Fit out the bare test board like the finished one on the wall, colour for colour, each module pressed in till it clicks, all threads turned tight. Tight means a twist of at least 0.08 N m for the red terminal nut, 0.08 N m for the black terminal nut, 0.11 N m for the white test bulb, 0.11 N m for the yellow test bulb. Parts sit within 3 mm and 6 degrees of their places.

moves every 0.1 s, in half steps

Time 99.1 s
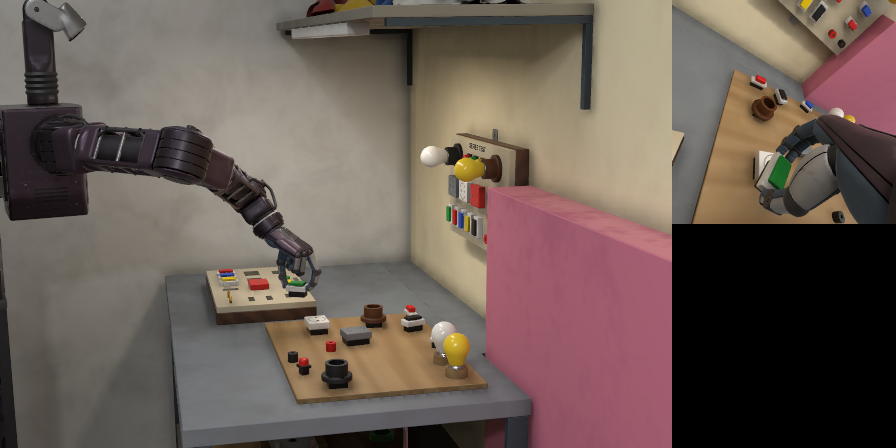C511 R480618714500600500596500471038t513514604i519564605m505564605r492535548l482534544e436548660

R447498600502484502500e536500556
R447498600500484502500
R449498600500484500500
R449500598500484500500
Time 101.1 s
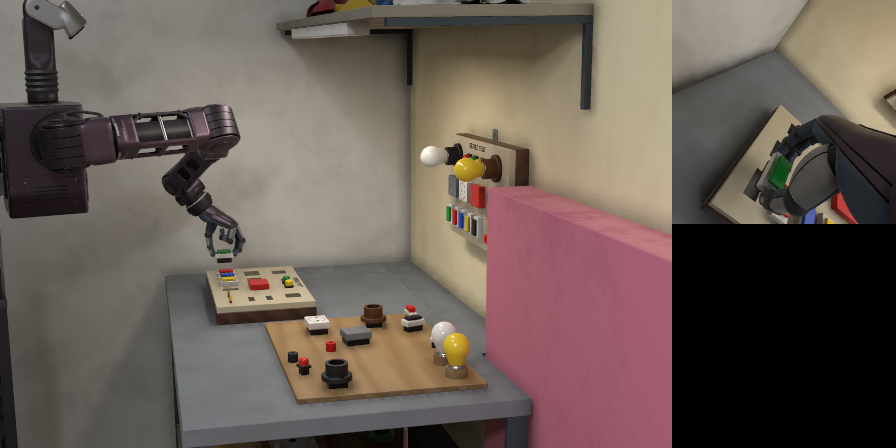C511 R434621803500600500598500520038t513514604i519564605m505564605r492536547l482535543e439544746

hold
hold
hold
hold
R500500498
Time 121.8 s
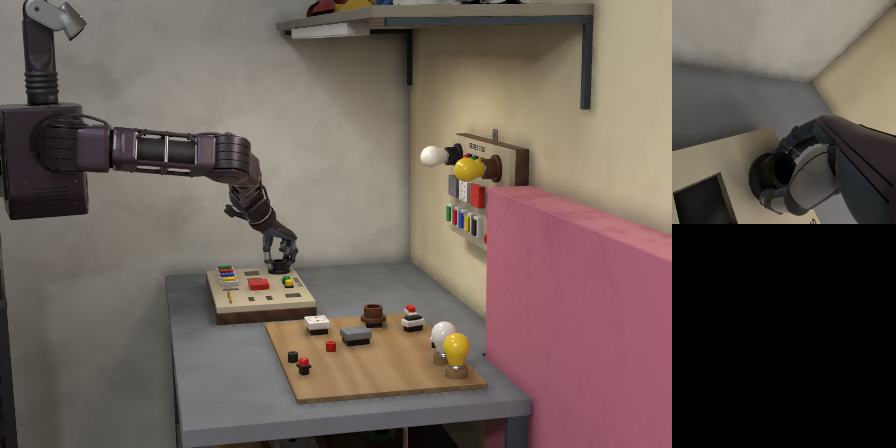C511 R466629803500600500574500567035t512514605i521561605m505562605r491536547l482535543e447557725

R499470494t500490500i499512500m500511500r500500501l500500501
R504450483500504500500t500481500i500522500m500521500r501497503l500498504
R517456449500508500500r500498505l500499503
R529478415500510500500t500491499i500510499r500499503l501499505e514476425
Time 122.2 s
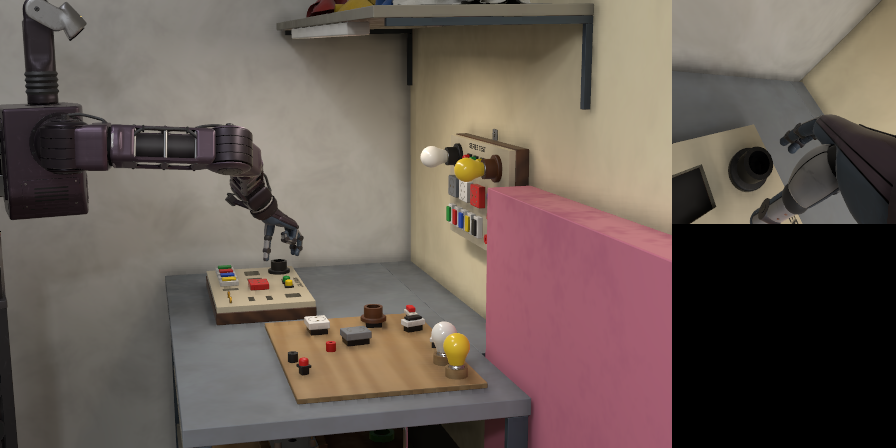C511 R468621796500600500577500564074t512496605i521583606m506582605r491534551l481534546e449552719

R536494396500510500500r500500502
R538498394500510500500r500500502l501499503
R538502394498512500500
R536500394498512500500r500500502l500500501e496488410
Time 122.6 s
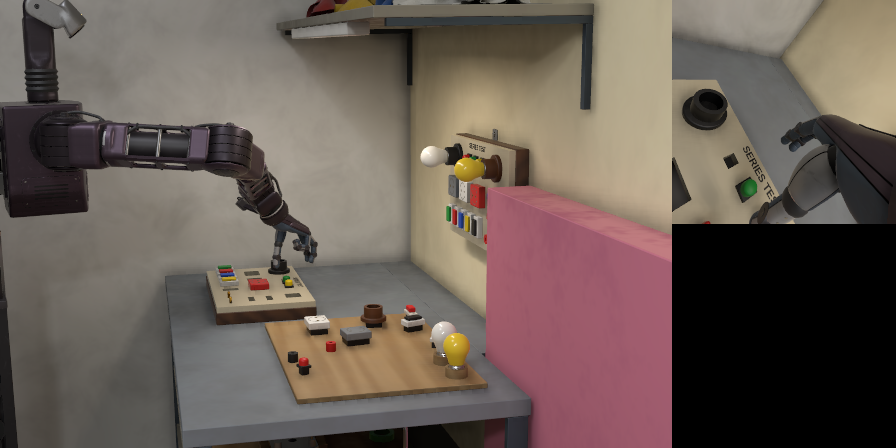C511 R477621773500600500582500558076t512495604i520583605m505584605r492534553l482533549e450550700

R536498394500510500500r500500502l500500501e490486415
R536498394500510500500
R538496394500512500500
R536500394498512500500r500500501
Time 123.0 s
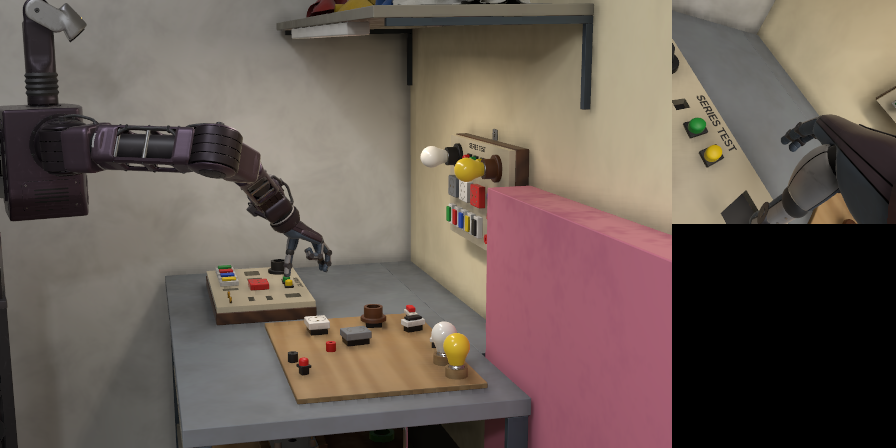C511 R485621751500600501586500551076t512495604i520583605m505584605r492534555l482533550e447548682

R538500394498512500500e474494427
R538500394500510500500e473492433
R536500396500510500500
R538500394500512498500
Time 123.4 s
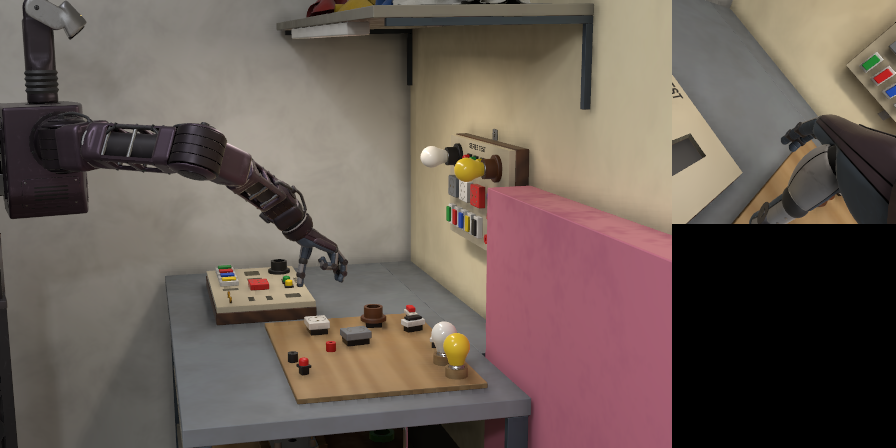C511 R493621729500600501589500545076t512495604i520583605m505584605r492534555l482533550e441547668

R538498394498512500500
R538498394498512500500
R538498394500512500500
R538500394500510498500
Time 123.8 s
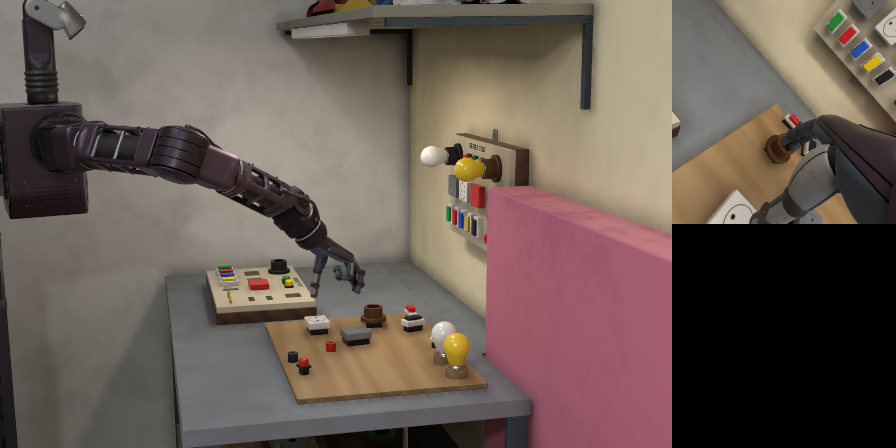C511 R501621706500600501593500537076t512495604i520583605m505584605r492534555l482533550e435547658

R536504396500510498500
R535508400500512500500
R527516420500510500500
R521522445498508500500
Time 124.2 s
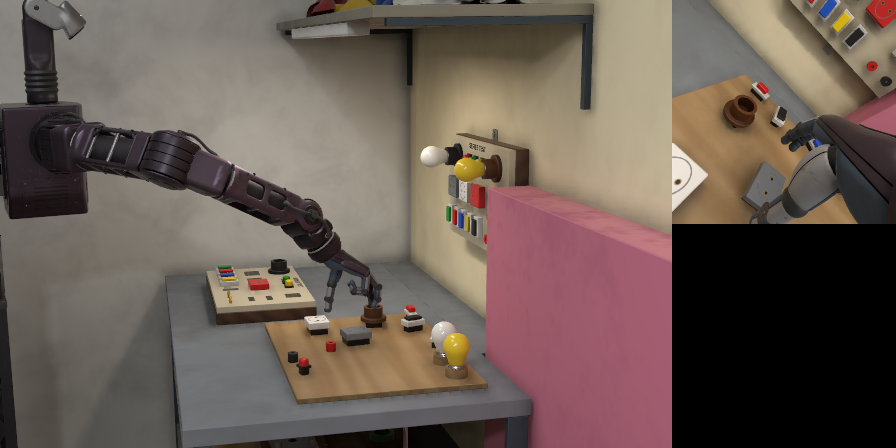C511 R508624688500600501595500530076t512495604i520583605m505584605r492534555l482533550e432549655

R510516472
hold
R498498500500500498500
hold
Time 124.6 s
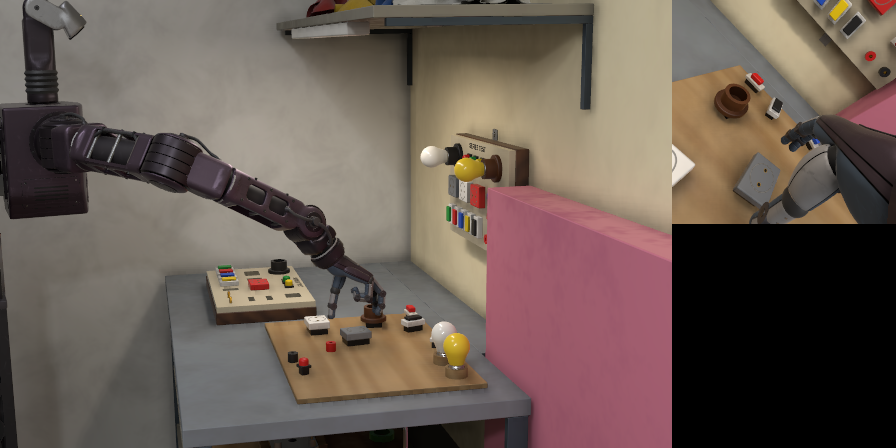C511 R509625685500600500596500529076t512495604i520583605m505584605r492534555l482533550e432550655

hold
R499514504500498500500t501505500i500494500m500495500
R501530506
R501536504498496500500t500505500i500495500m500495500
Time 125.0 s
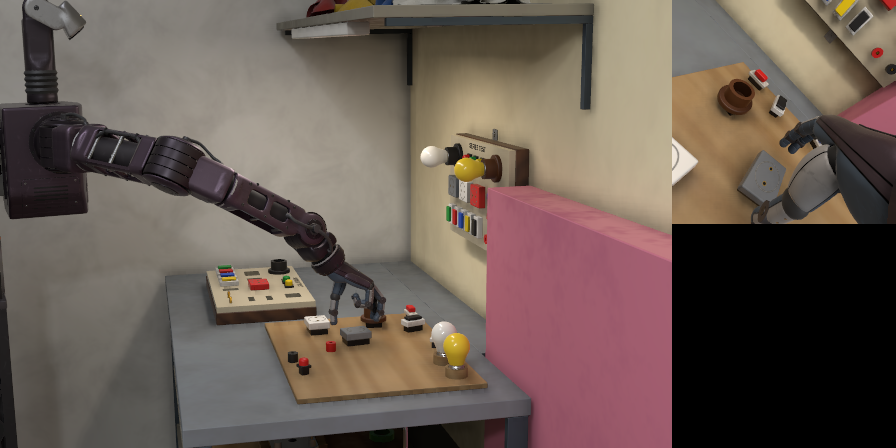C511 R509629686500600500595500530067t513499605i520578605m505579605r492534555l482533550e433551656

R500534502t500505500i500495500m500495500
R498526502t500505500i500494500m500495500
R496516503t500505500i500494500m500495500
R496506503t500505500i500495500m500495500
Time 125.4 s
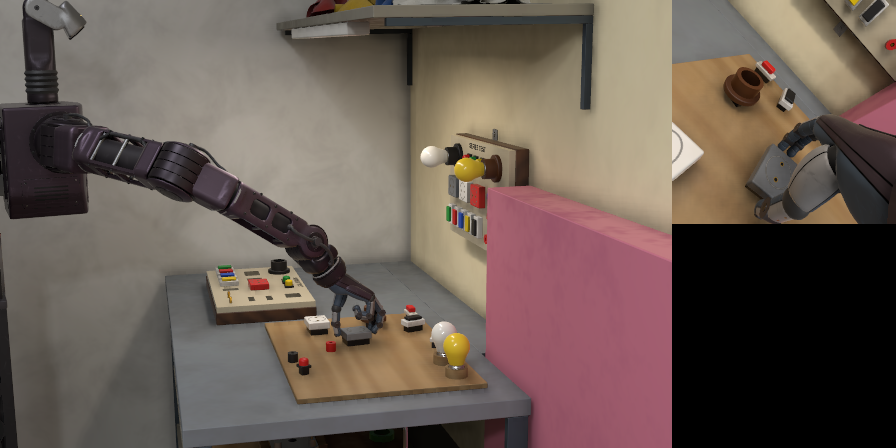C511 R509634686500600500595500531055t513505605i520571605m505573605r492534555l482533550e434554658

Rt500505500i500495500m500495500
Rt500504500i500495500m500495500
Rt500504500i500495500m500495500
Rt500499500i499500500m500495500
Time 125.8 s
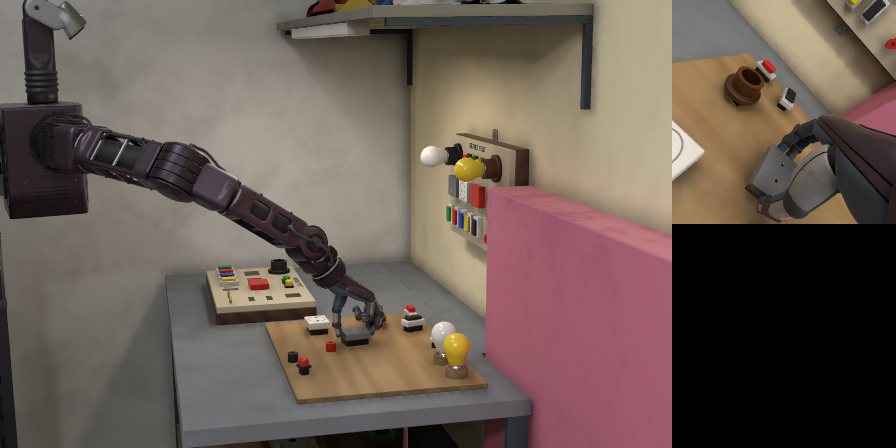C511 R509634686500600500595500531047t513508605i520567605m505568605r492534555l482533550e435554659

Rt500502500i499499500m500499500
Rt500507500i500497500m500499500r500500499l500500499
R498492502t501513499i500494499m500497499r500500497l501500498
R498484502m500496499
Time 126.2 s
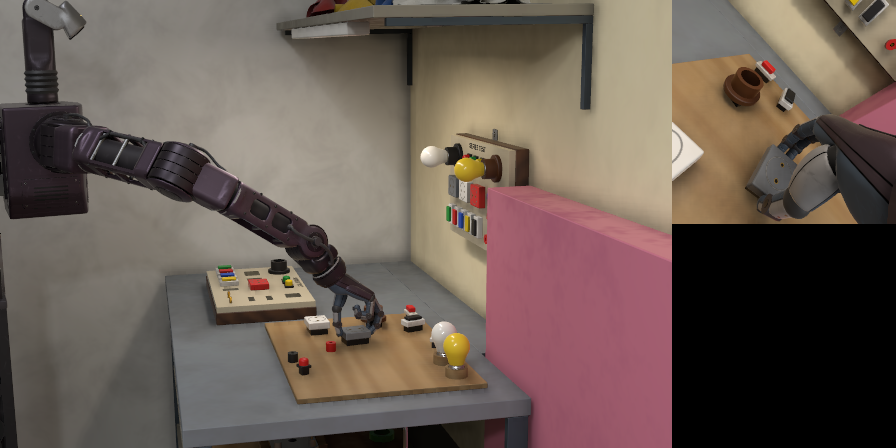C511 R510634686500600500595500531046t513509605i520567605m505568605r492534554l482533549e434554658

R497462505500498500500t501512499m500495499r500500498l501500498
R491442509500492500500i499494500r500500498l501500498
R480430533500482500500r500500498
R468432559502474500500i499493500r500500498l500500498
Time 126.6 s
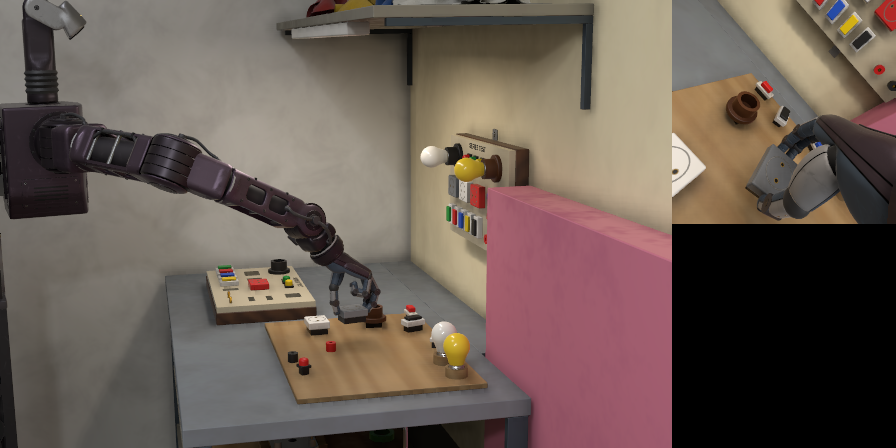C511 R507622690500600500592500539046t513509605i520567605m505568605r492533551l483533547e432550655

R455454583500468500500e495478491
R448480596500466500500r500500498l500500498e505486503
R446496604500464500500e512494513
R445500602500464500500e515498520
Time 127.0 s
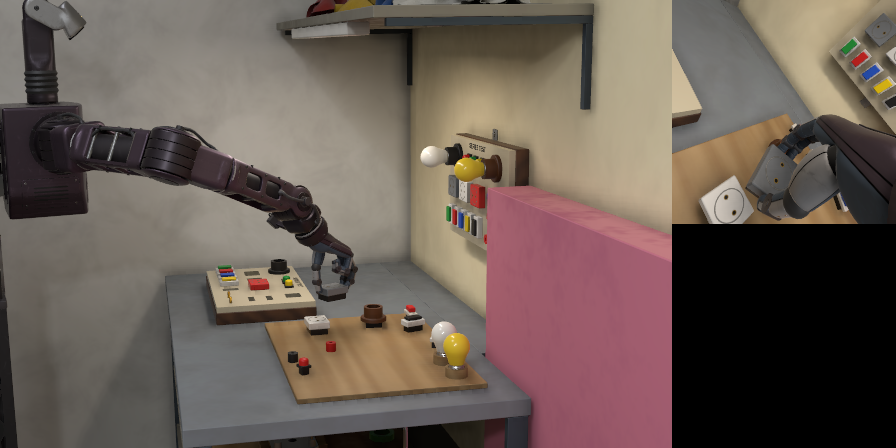C511 R497618709501600500580500560046t513509605i520567606m505568605r492533549l482533545e432547655

R445500602500464500500r500501499l500501499e518496526
R446498604500464502500e525494533
R445498602500466502500e525494535
R443498603502466500500e528494543
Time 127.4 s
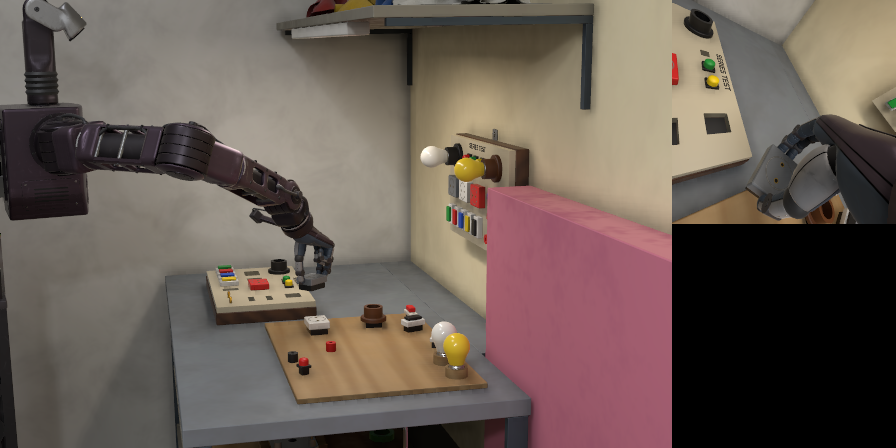C511 R486618730500600500562500578046t513509605i520567606m505568605r492534548l482534544e437546661

R443500603502464500500r500501499l500501499e528502545
R445498602500464500500e529502553
R445500602500464500500e530502558
R445500602500464500500e529498565
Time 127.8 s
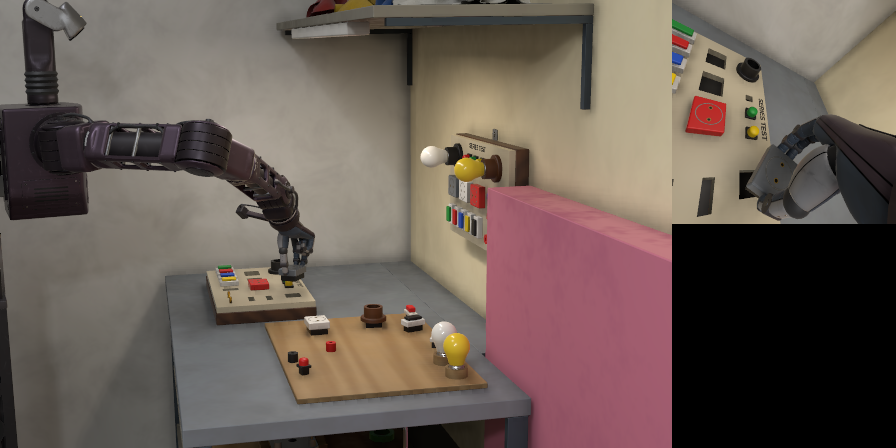C511 R476618751501600500540500592046t513509605i520567606m505568605r492535548l482535543e443546672

R445498602500466500500r499501499e528502571
R445498602500466500500e524500573
R445498600500464502500e521502578
R445498600502464500500e517506582
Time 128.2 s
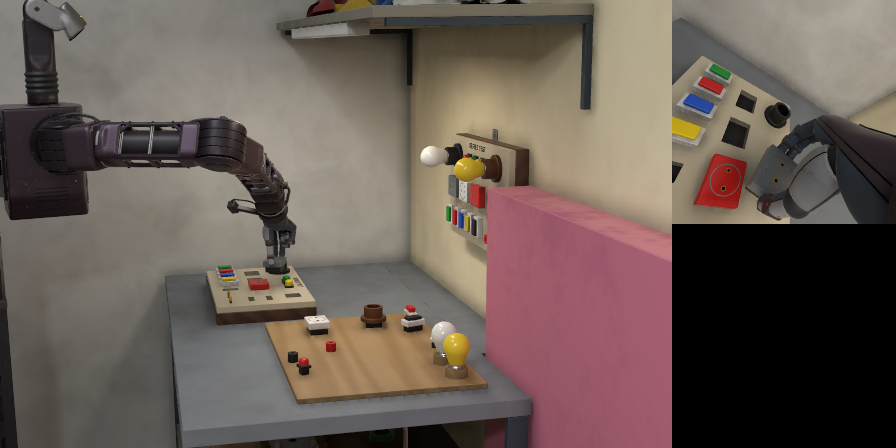C511 R465618772500600500515500599046t513509605i520567606m505568605r491536547l482535543e449546688

R445498600502464500500
R445500600500466500500
R449498598500466500500
R452502591500468500500
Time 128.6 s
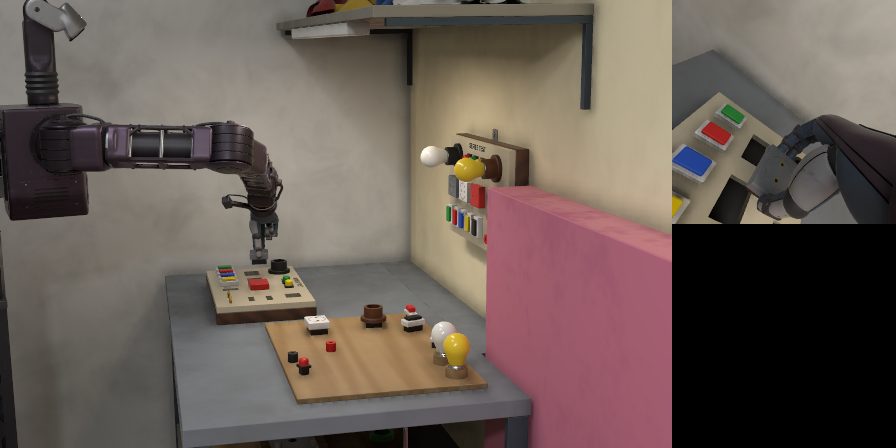C511 R454618793500600500490500600046t513509605i520567606m505568605r491536547l482535543e450550706

R461512570502476500500e495524565
R472522548502484500500e493524551
R485516524500492500500
R493506509
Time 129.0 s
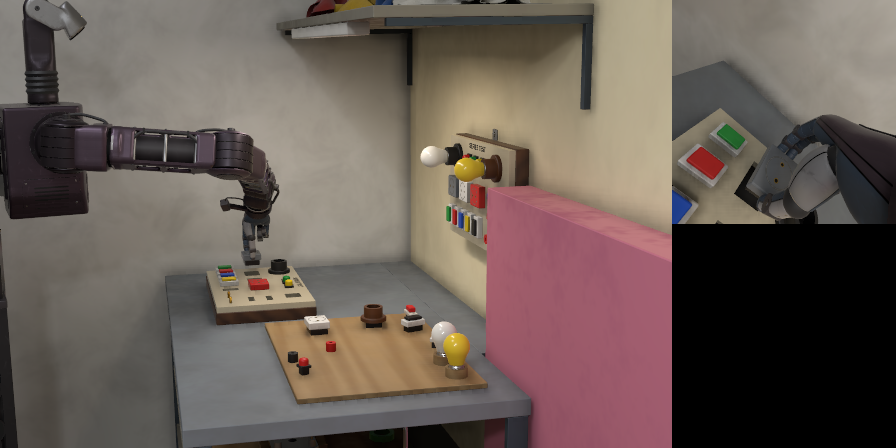C511 R450622802500600500480500598046t513509605i520567606m505568605r491536547l482535543e449554717

hold
R498500500502500498500
hold
R498498500
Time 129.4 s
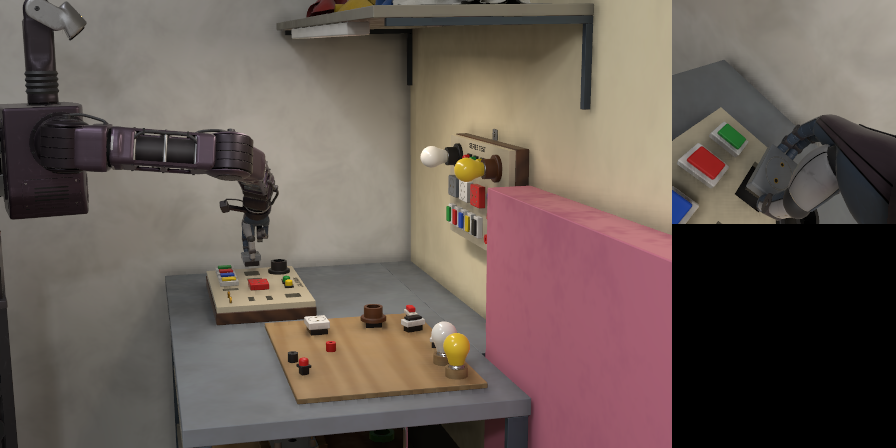C511 R450622802500600500480500598046t513509605i520567606m505568605r491536547l482535543e449555718

hold
hold
R498512498501500494500
R497524496503500490500
R496526499503500490500
